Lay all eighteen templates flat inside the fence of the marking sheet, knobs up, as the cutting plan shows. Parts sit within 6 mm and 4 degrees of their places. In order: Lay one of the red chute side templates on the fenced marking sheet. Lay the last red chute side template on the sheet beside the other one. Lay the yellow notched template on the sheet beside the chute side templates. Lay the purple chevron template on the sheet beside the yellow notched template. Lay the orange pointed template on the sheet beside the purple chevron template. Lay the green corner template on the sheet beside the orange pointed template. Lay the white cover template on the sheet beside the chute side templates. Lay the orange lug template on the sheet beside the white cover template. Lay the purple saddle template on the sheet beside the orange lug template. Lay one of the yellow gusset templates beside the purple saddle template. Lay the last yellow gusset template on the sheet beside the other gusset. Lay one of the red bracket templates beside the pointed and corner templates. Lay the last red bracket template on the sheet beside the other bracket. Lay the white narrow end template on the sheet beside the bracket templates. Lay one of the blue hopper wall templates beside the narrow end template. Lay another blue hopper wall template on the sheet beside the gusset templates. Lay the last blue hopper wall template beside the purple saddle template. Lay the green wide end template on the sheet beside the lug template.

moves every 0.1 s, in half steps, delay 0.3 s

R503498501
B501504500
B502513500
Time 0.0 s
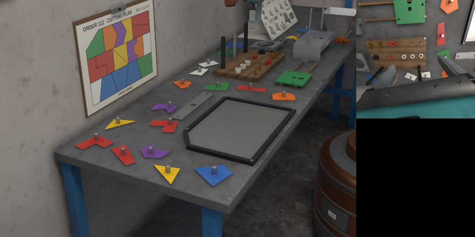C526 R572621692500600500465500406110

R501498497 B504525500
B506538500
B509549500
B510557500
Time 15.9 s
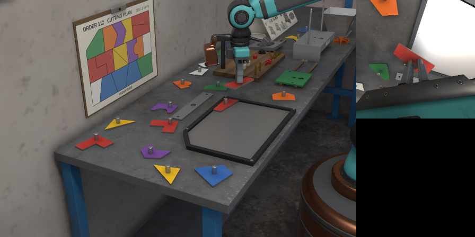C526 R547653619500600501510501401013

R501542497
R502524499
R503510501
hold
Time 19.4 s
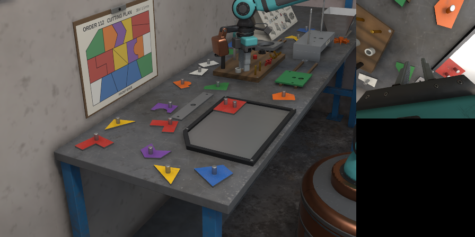C526 R558654659500600499533499406030

R579502635
R580504634503496498500
R580506634502496499500
R582506633502494499500
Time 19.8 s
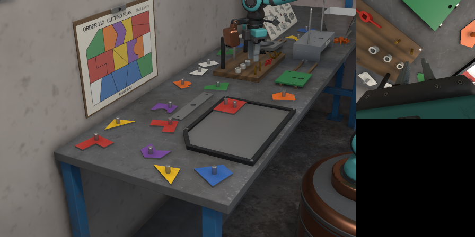C526 R570653683499600499535499406030

R583506635
R583504635502496499500
R582506633502496499500
R580506634502494499500
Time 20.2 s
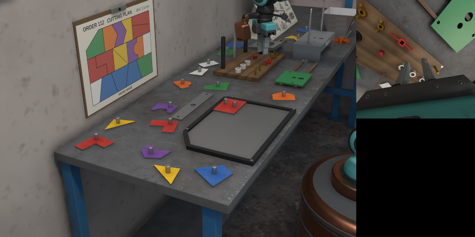C526 R584654707499600499538499408030

R582506633
R580506634503496498500
R582506633503496498500
R581506631502494499500
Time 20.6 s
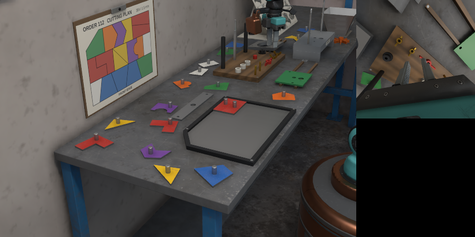C526 R598656731499600499541499409030

R582506633
R580506634502496499500
R580506634502496499500
R579504632502496499500
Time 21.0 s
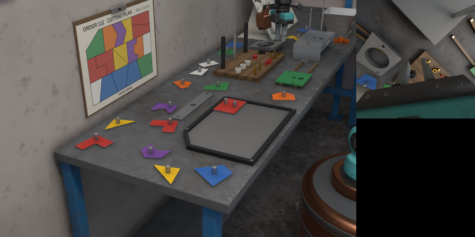C526 R612657755499600499543499410030

R581506631502496499500
R581508631502494499500
R577510626
R571510617502496499500
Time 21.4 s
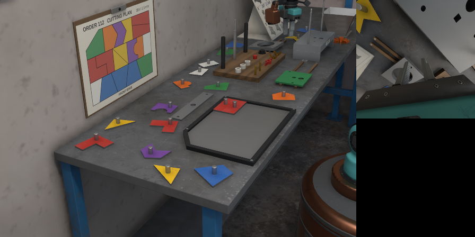C526 R626658779499600499545499411030

R561510599
R549512578502498499500
R535512558
R523512537502498499500
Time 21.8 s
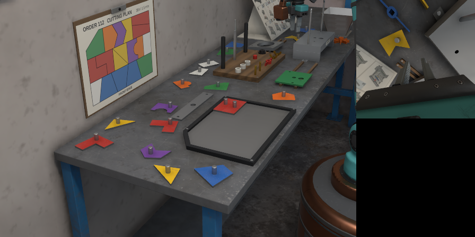C526 R641660804499600499548499412030

R515510521
hold
hold
hold
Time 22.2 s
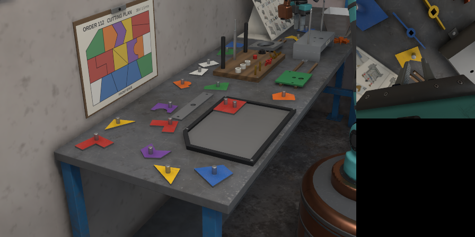C526 R646662814500600499549499413030

hold
hold
hold
R499496496
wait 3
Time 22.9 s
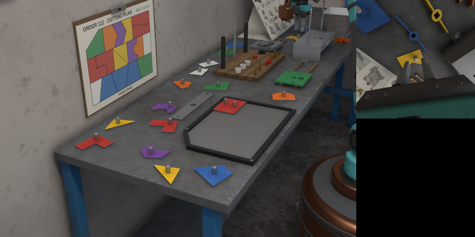C526 R647663815500600499549500413030

R499514498
R497532499
R497546499
R499546498
R501532497
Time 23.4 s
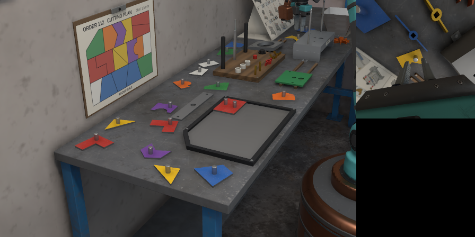C526 R647664815500600500549500413030

R501518497
hold
hold
hold
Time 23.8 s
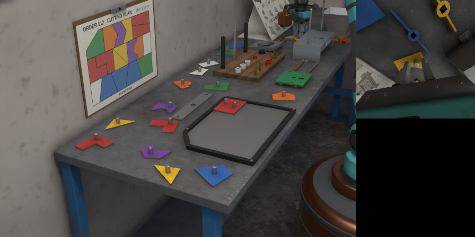C526 R646672815500600499549499413030

R502496499500500500470
hold
hold
hold
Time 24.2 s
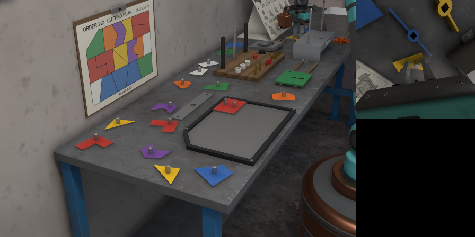C526 R646673815500600499549500413030

R502488496
R502470496
R501452497
R501440497
R501448497
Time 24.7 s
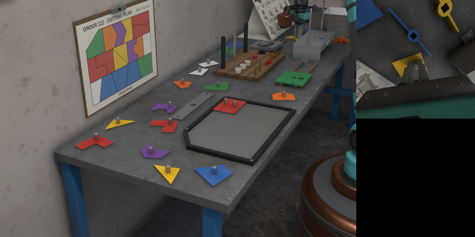C526 R646673815500600499549499413013

R501468497
R502486499
hold
hold
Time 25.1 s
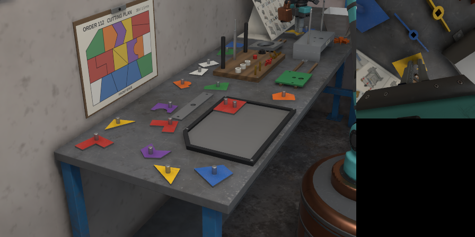C526 R646664815500600499549499413013

R501496497
R497490492
R492480481
R478470454
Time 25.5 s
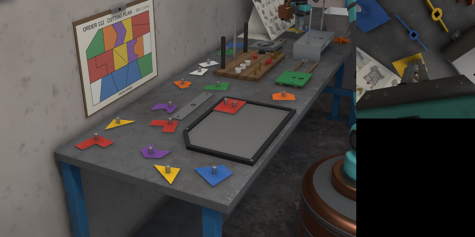C526 R646663815500600499549499413013

R460466421502496499500
R444466390
R433472371500494500500
R433478364499494503500
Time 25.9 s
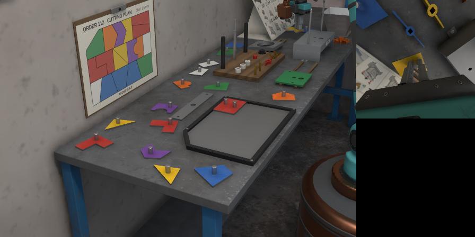C526 R644660811500600499549499413013

R431482361498492501500
R429484362498492501500
R428486360500492500500
R429488362498492501500
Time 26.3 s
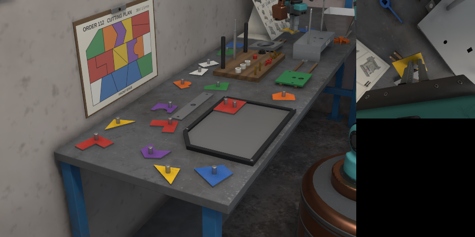C526 R633656789500600500552500415013

R431488361498492501500
R429488362498494501500
R428488360499494503500
R428486360499494503500
